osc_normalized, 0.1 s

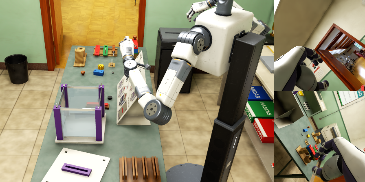R 429 -380 424, 42 -10 -90, 52 84 15, 22, tips 15 28 124, 24 65 125, 6 66 125, -10 41 66, -21 39 59. L 502 179 376, 80 -46 -39, -22 39 -90, 48, tips 15 -15 124, 24 -78 125, 7 -78 125, -10 -40 67, -22 -39 59. Base. Camera -586 1364 1134, 54 -64 -54, -75 -66 5

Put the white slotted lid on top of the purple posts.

[0.000, 0.000, 0.000, 0.000, 0.000, 0.000, 0.54, 0.000, 0.000, 0.000, 0.000, 0.000, 0.000, 0.000, 0.000, 0.000, 0.000, 0.000, 0.000, 0.000, 0.000, 0.000, -0.063, 0.141, -0.009, 0.083, -0.087, 0.043, 0.00, 0.000, 0.000, 0.000, 0.000, 0.000, 0.000, 0.000, 0.000, 0.000, 0.000, 0.000, 0.000, 0.000, 0.000, 0.000, 0.000, 0.000, 0.000]
